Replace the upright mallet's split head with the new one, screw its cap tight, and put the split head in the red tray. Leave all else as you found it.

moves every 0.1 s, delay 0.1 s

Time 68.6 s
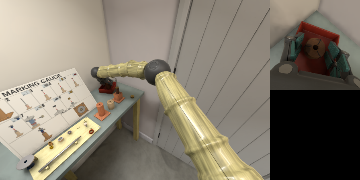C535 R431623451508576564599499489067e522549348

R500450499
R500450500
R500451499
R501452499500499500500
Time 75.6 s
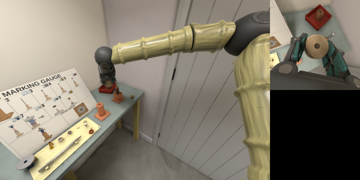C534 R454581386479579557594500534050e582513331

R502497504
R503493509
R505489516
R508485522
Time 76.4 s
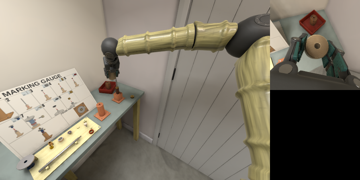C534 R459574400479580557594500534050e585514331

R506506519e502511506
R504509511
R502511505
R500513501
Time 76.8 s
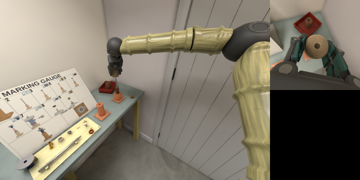C535 R462576409479579557594500534050e586519333

R500514499
R500514499
R500515499
R499518500
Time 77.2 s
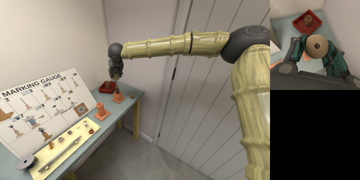C534 R463583409479579557594500534050e587521335

R499522500
R500524500
R500524499
R500521500
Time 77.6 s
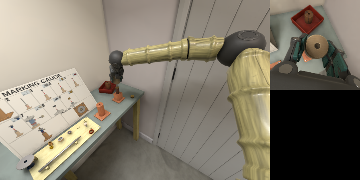C534 R463591409479579557594500534050e586524337

R500517500
R500512499
R500507499
R500503500
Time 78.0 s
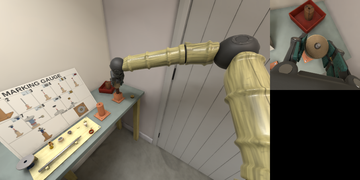C535 R463599409479579557594500534050e586527338

R500503500
hold
hold
R500503500500500499534
hold
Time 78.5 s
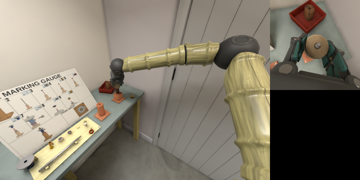C534 R463600409479579558594500534050e586527339

hold
hold
R500499500
hold
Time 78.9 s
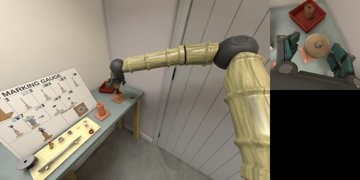C534 R463600409479579558594500534084e586527339

R500499500
R500497498499498498500
R501494496499495496500
R502491493499493494500
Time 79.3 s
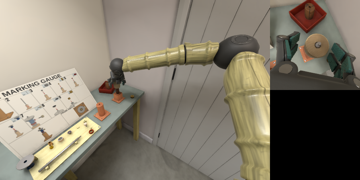C534 R463599409480580557593498536084e586527338

R503489491498490492500
R503486489497487490500
R504485488497486489500
R504484488497486489500
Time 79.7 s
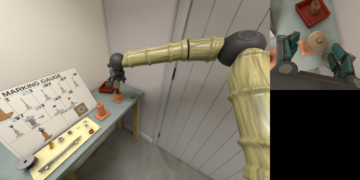C534 R464594404481584551585488552084e586524336

R506486490497486490500
R507488493497486490500
R511491498497485490500
R514495504497485491500e508507502
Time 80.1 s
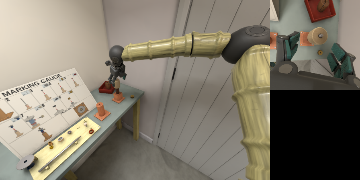C534 R468588401485589543566477572084e588521334

R518499510496485491500e509511504
R521502514496485491500
R521503516497485492500
R522503516497484492500
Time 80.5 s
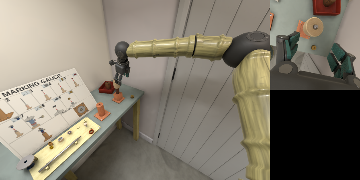C534 R475588405487593535547475585084e592524335

R523504516496484492500
R522504516496484492500
R521505515496484493500
R519507513496484493500
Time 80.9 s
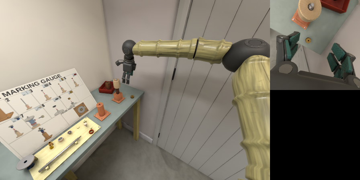C535 R485590412490596527521476595084e595529337

R515512511496484494500
R510517508496484494500
R506522504496484494500
R502526501496484495500
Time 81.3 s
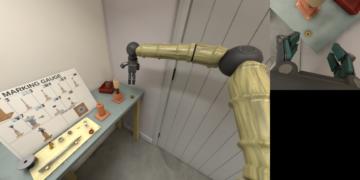C534 R491596417493598518495482598084e596535339

R500528500495484495500
R500529500495483495500
R499528500495483496500
R499528499495484497500
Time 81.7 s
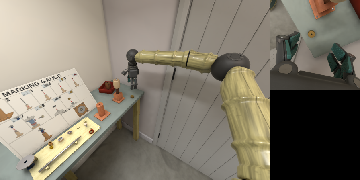C534 R492609417497600509468490594084e593542343

R500526499495485497500
R500523500496486497500
R500517500497489498500
R500511499498493499500
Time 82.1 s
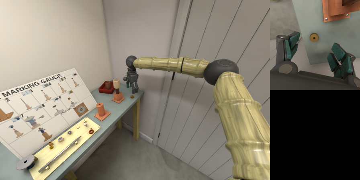C534 R492620417500600502448498585084e590550346

R500505499499497500500
R499502500
hold
hold
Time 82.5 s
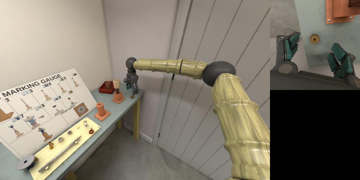C534 R492622417500600500444500583084e590552347

hold
R500503499500500500472
R500508499
R500513499
R500516499
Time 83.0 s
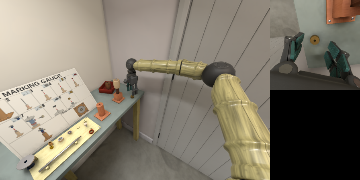C534 R492624416500600500444500583056e590553347

R500518499
R500518499
R500516500
R499513500
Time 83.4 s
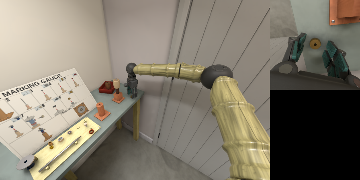C534 R492633416500600500444500583056e590557348

R499508500
R499504499
R500502499
hold
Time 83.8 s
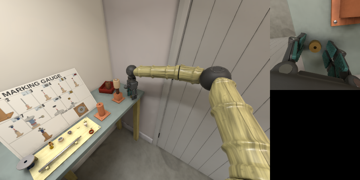C534 R492636416500600500444500583056e590558349

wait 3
R499499501500500500460
R499499501500500500460
R499500501500500500460
R500499500500500500460
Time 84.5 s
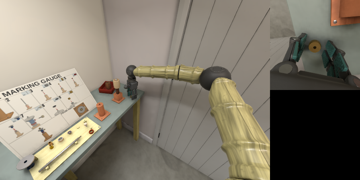C534 R491636416500600500444500583045e589558349

R500495500500500500490
R500487500500500500490
R500474500500500500490
R500463500e501486496
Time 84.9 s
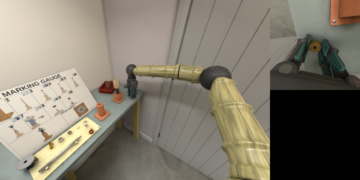C535 R491633416500600500444500583030e589557348

R500455499
R500450499
R499446500
R499446500
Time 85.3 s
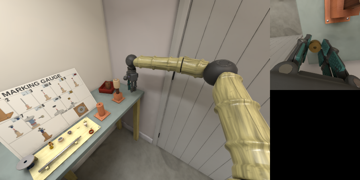C535 R492614416499600500444500583030e589549346

R500446500
R500447499
R499451499500498499500
R497458499500496499500
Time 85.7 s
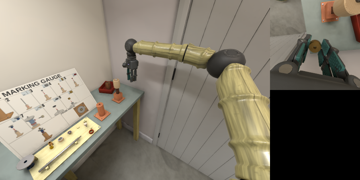C534 R491590416499600500444500583030e587538343

R495469499500492500500
R493479498500488500500
R491488499500485500500
R490494498500483500500
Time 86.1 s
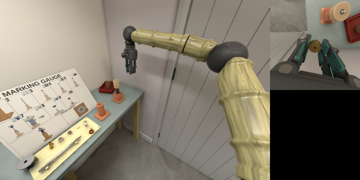C534 R490576416500600500435500576030e583532342

R490497498500482500500
R490497498500482500500
R489497497501482500500
R489497497501481499500
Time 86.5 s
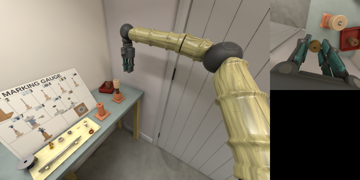C534 R485574415500600499417500555030e580533343

R490496497500481499500
R490496498500482500500
R489497498500482500500
R489497497500482500500
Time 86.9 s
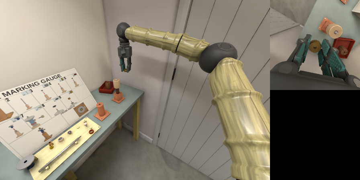C534 R481572414500600500404500529030e577534344

R489497497500482500500
R490497498500482500500
R490497498500482500500
R490497498500482500500
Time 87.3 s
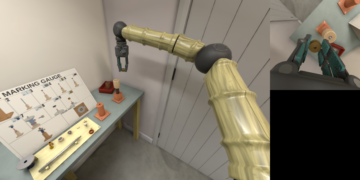C534 R476571413500600500400500502030e573535345

R489496497500482500500
R490496497500482500500
R490496498501481499500
R489496498500481500500
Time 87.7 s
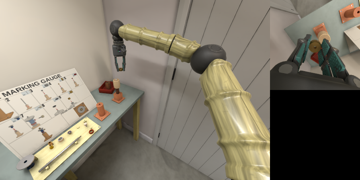C534 R472570412500600500404500474030e569535346

R489496497500482500500
R490497497500482500500
R490497497500482500500
R490497498500482500500
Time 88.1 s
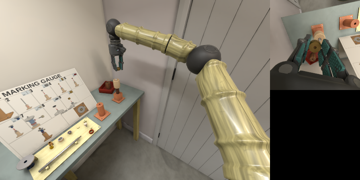C534 R467568411500600500415500447030e565536346

R490497498500484499500
R492497498501487500500
R495498499501491500500
R497499499500494500500
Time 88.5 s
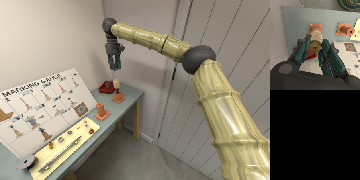C534 R463567410500600500430500428030e562537347

hold
hold
hold
hold
hold
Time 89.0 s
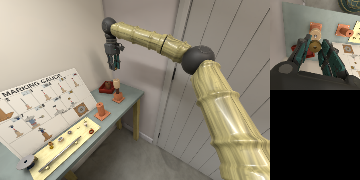C534 R462567410500600500434500425030e561537347

R500503499
R500507499
R500514500
R500520500
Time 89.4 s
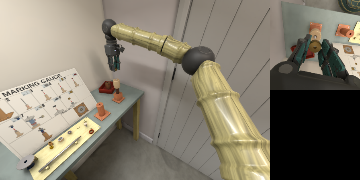C534 R462569410500600500434500425030e562537347

R500524499
R501524499
R501521499
R500517499
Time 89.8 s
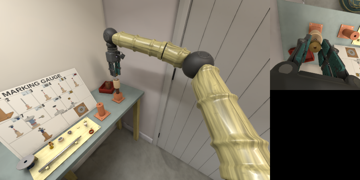C534 R462580409500600500434500425030e564542349

R500512500
R499509500
R499507500
R500505499
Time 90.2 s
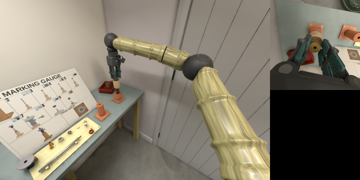C534 R462585409500600500434500425030e565545350

R500503499
R500501500
hold
R500501500
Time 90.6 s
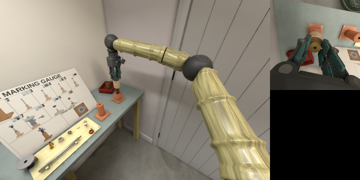C534 R462587409500600500434499425030e566546350

hold
hold
R500501500500506500500
R500501500500515500500
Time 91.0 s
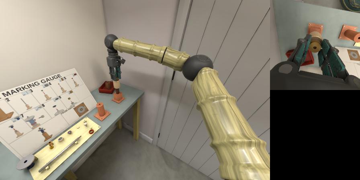C534 R462587409500600500433500426030e566546350

R500501500500529500500
R500501500500541500500
R500501500500547500500
R500501500500550500500
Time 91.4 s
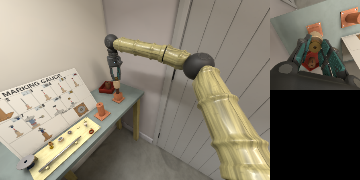C534 R462587409500600500406500466030e566544349

R500501500500551500500e499493498
R500501500500551500500
R500501500500551500500
R500501500500552500500
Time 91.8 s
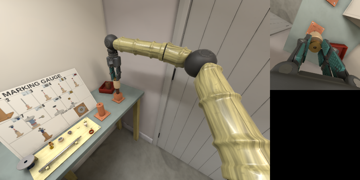C534 R462587409500600500409500542030e565540348

R500501500500552500500
R500501500500551501500
R500501500500551501500
R500501500500551500500
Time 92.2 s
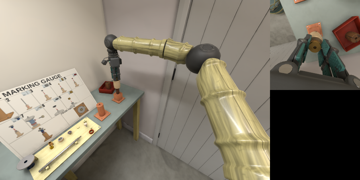C534 R462587409500600500475500597030e564533346

R500501500500551500500
R500501501500551501500
R500501501500552501500
R500501500500552500500
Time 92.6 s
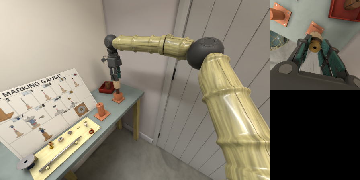C534 R462587410500600500542500591030e563529344

R499501500500551500500
R500501500500551500500
R500501500500551501500
R500501500501551500500
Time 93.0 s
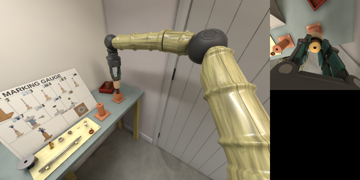C534 R462587410500600499594500534030e560523340

R499501500501551500500e489481489
R499501500500551500500
R500501500501552500500
R500502500501552500500
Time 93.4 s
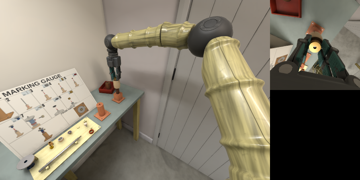C534 R462587410500600499591500458030e556515336

R500502500501551500500
R500502501500551500500
R500502501500551500500
R500502500501551500500e482482485
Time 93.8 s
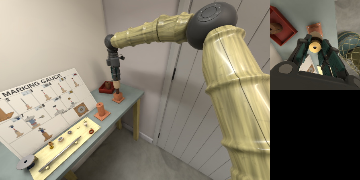C534 R462587410500600499534499406030e551508331

R500502500501549500500
R500502500501544499500
R500502501500533500500
R500502500501521500500
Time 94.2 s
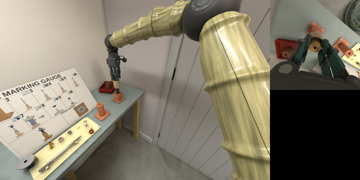C534 R462586410499600499466499406030e544501325

R500502500501510499500
hold
hold
hold
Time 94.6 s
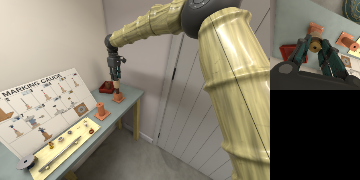C534 R462586410499600499453499412030e542500324

R500502500501500499520
hold
hold
hold
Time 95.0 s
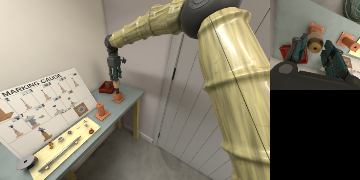C535 R462587410500600500452500412051e542500324

R500499500500498500500
R500499500500492500500
R500500500500484500500
R499500499500472500500
